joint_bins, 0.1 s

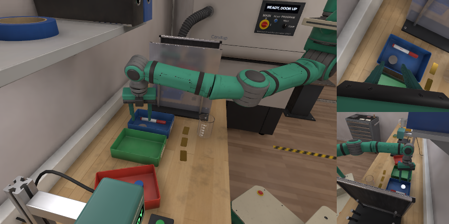R joints -93 85 77 49 -94 -92 72, 384 699 87, 25 -14 -96, -47 -88 0, 61. Camera -270 986 588, 70 -46 -55, -53 -85 4

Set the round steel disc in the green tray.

128 126 132 129 124 133 129 122
